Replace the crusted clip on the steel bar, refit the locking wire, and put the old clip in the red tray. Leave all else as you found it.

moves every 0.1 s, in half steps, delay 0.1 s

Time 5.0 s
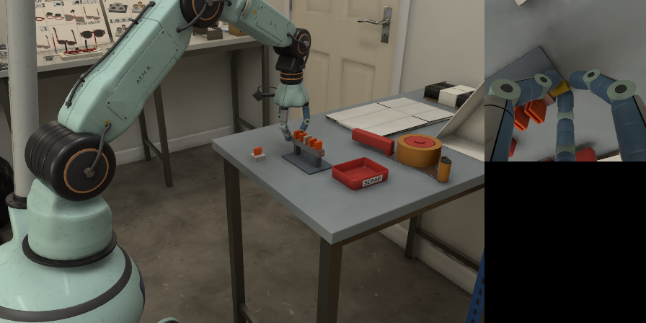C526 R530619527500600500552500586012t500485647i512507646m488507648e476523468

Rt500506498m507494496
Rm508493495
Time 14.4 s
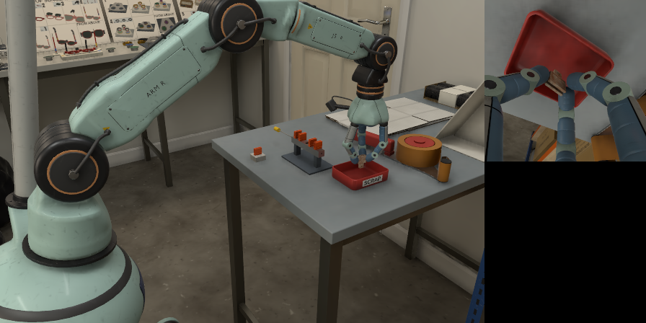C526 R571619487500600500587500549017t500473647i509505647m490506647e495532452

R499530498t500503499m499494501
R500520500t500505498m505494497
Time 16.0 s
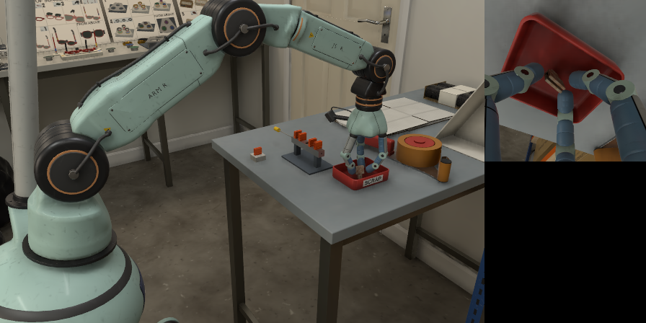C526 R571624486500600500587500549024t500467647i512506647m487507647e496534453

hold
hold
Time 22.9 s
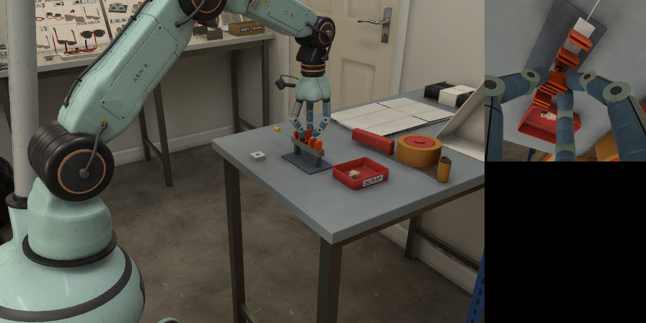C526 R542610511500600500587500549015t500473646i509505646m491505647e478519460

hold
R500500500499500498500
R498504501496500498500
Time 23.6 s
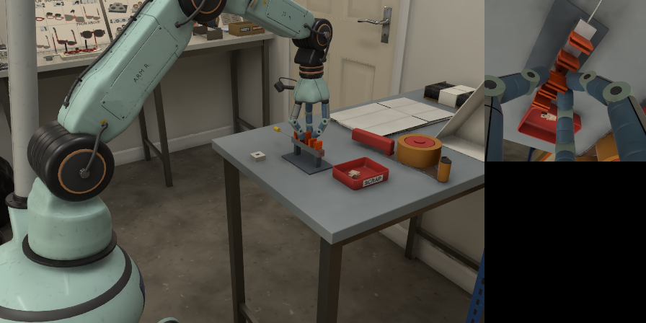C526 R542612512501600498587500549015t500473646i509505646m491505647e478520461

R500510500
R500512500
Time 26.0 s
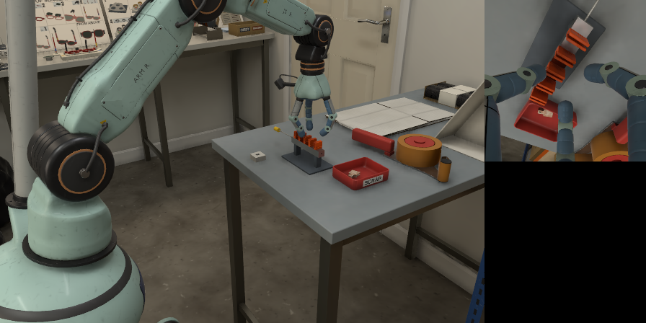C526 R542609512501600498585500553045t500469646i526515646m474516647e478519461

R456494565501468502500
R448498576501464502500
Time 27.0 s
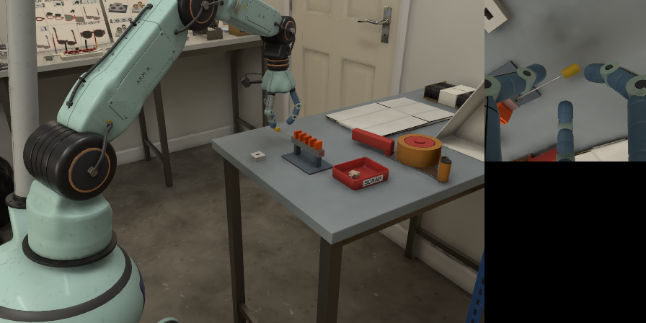C526 R523614541500600500551500586045t500469646i527515646m474516647e473526474

hold
hold
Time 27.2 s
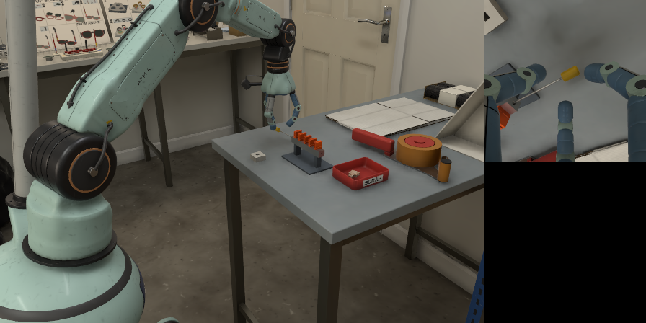C526 R522615541500600500551500586045t500469646i527515646m474516647e473526474

hold
R500512500
R500522500
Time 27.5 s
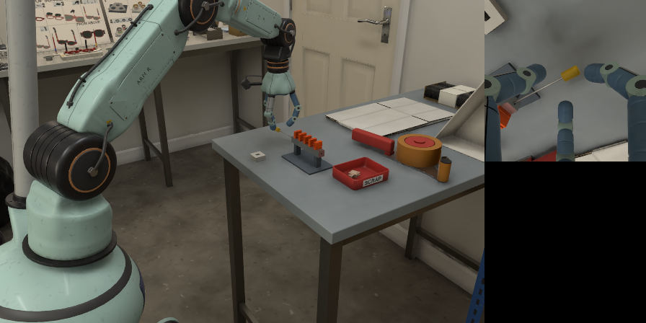C526 R523615541500600500551500586045t500469646i527515646m474516647e473526474

R501526497
R505522492
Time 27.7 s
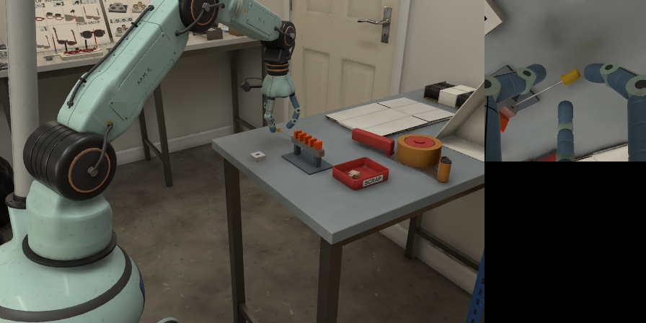C526 R523617541500600500551500586045t500469646i527515646m474516647e473527475

R508514486
R512504481
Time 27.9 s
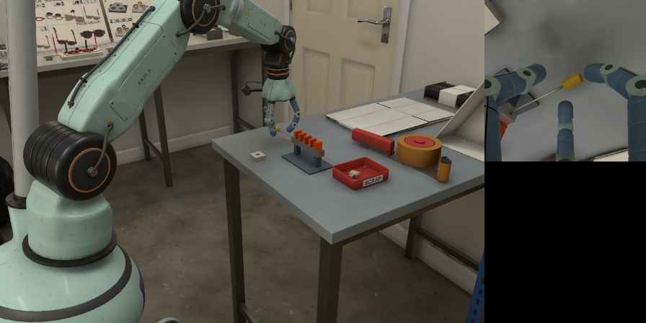C526 R523620540500600500551500586045t500469646i527515646m474516647e474527475

R514498473
R518498468
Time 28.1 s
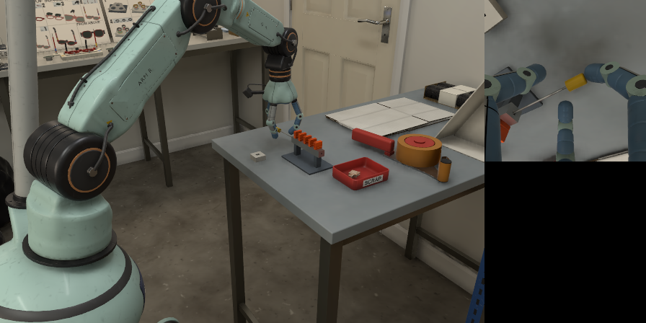C526 R524620538500600500551500586045t500469646i527515646m474516647e474527474

R521498466
R522498463
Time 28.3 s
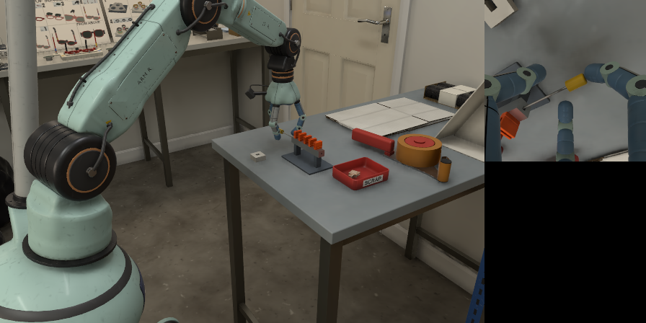C526 R526620534500600500551499586045t500469646i527515646m474516647e475525472

R520498464
R518498465
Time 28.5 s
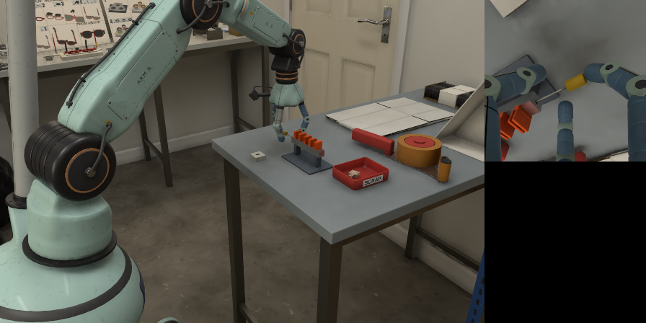C526 R528620530500600500551499586045t500469646i527515646m474516647e475524470

R518498468
R515498474
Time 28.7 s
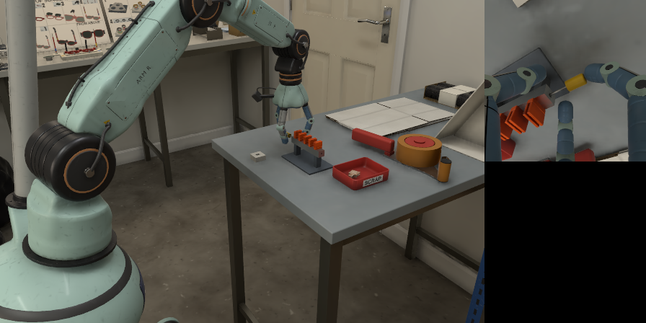C526 R530620527500600500551499586045t500469646i527515646m474516647e476523468

R510500482
R507500489
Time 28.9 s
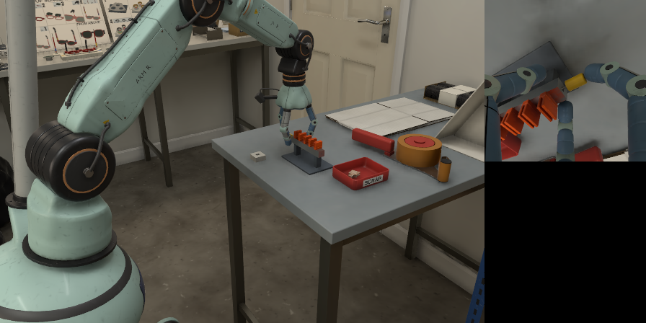C526 R532619524500600500551500586045t500469646i527515646m474516647e476522466

hold
R501500497
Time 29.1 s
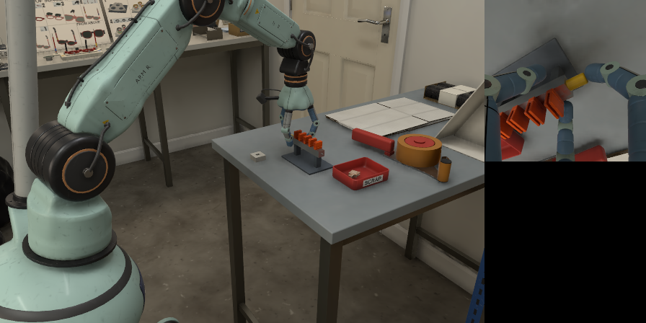C526 R533620522500600500551499586046t500469646i527516647m474516647e477522466

R502500499
hold
Ri498499500
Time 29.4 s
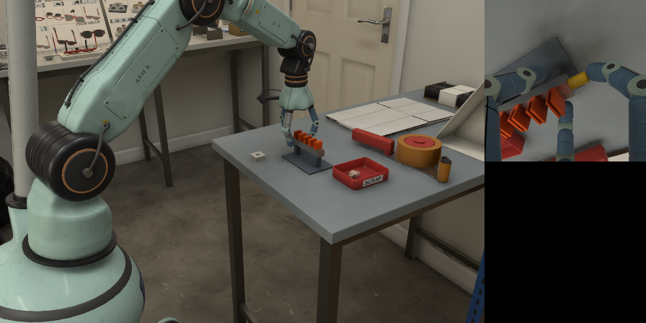C526 R533619522500600500551500586047t500469646i528516647m474516647e477522466

R498496501t500487501i509506500m489506500
R495488508t500478500i520512499m481511500
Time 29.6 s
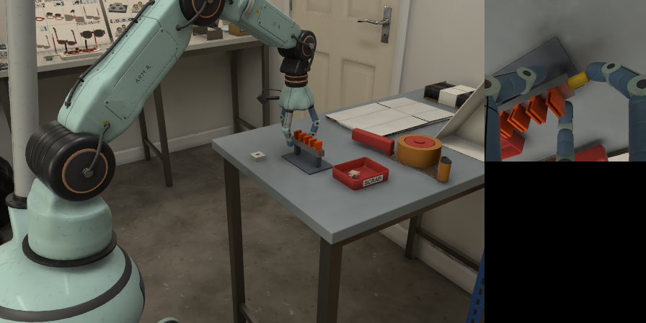C526 R533619522500600500551500586047t500469646i529516647m473516647e477522466

R493472511i520512499
R494450513i511506500m489506500
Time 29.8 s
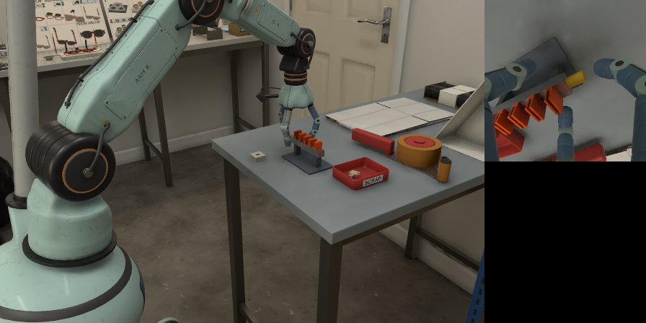C526 R532618523500600500551500586074t500454647i540523647m462522647e476522466

R492428514i502501500
R488412522
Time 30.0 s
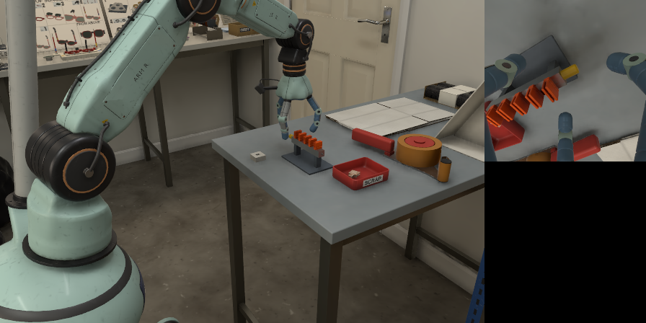C526 R532611524500600500551500586089t500448646i547527647m456526647e475520465

R485408528
R486414530
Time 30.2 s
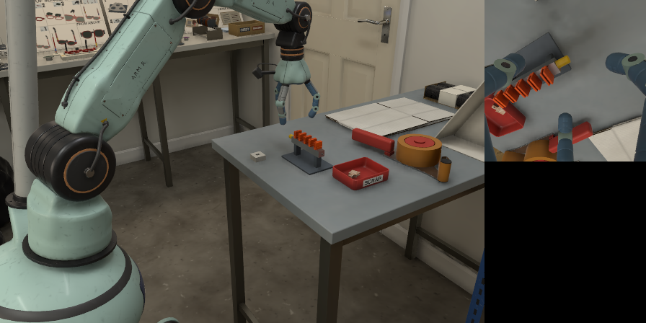C526 R530601527501600500551499586089t500448646i546526647m455526647e473518465

R487430525
R491454515
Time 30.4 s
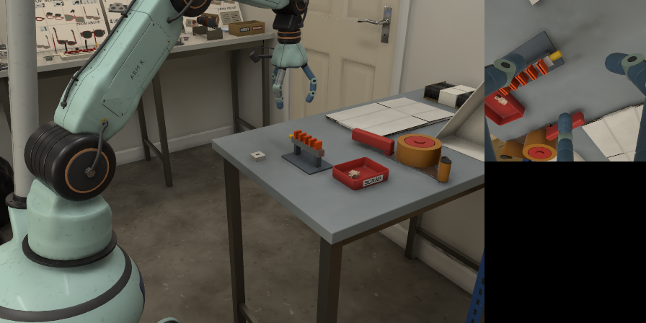C526 R529592530501600500551499586089t500448646i546526647m455526647e471518465

R496474509
hold
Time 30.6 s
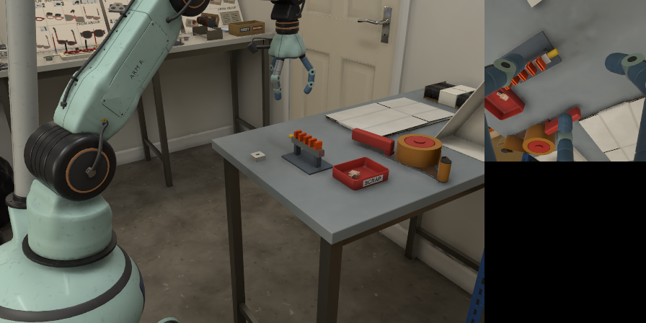C526 R528587531500600500551500586089t500448646i546526647m455526647e471517466

R499498503
hold
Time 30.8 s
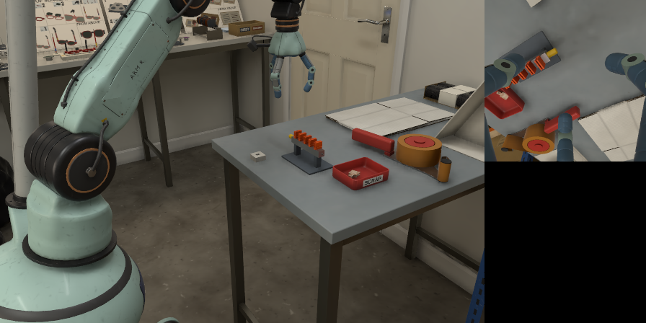C526 R528587532500600500551500586089t500448646i546526647m455526647e471518466

hold
hold
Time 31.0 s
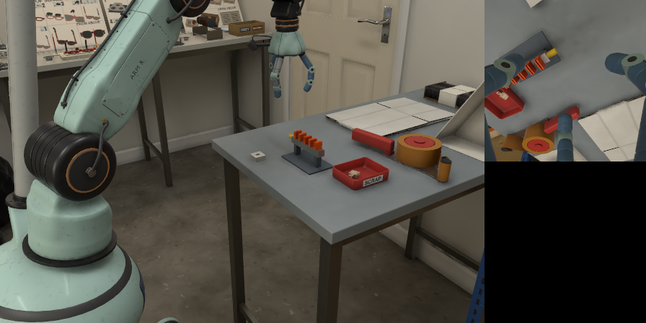C526 R528587532500600500551500586089t500448646i546526647m455526647e471518466

hold
hold
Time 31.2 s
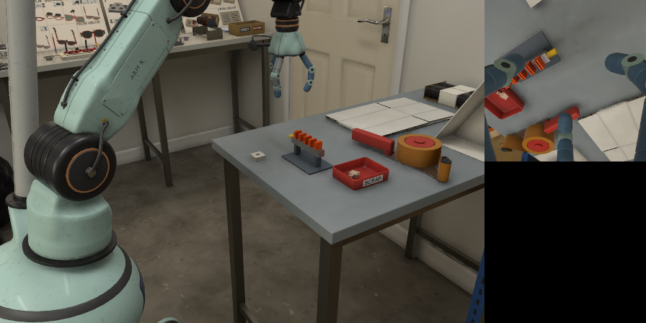C526 R528587532500600500551500586089t500448646i546526647m455526647e471518466

hold
hold
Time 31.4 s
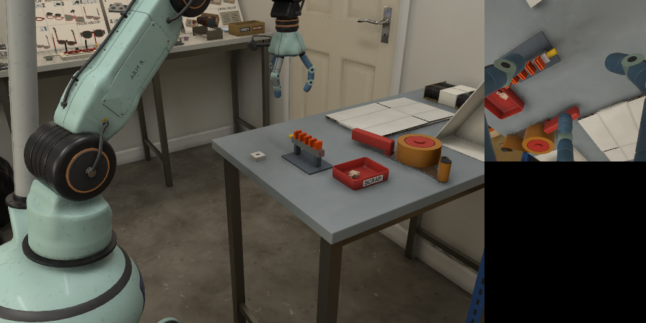C526 R528587532500600500551500586089t500448646i546526647m455526647e471518466

hold
hold
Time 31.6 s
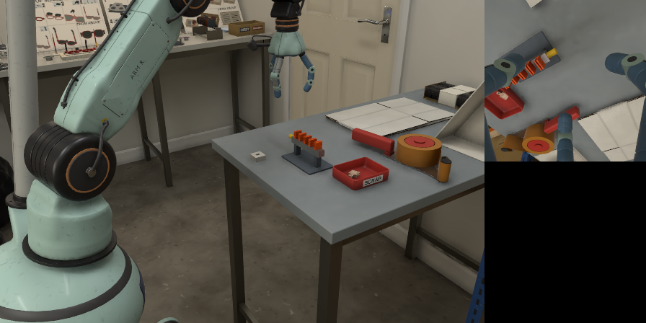C526 R528587532500600500551500586089t500448646i546526647m455526647e471518466

done
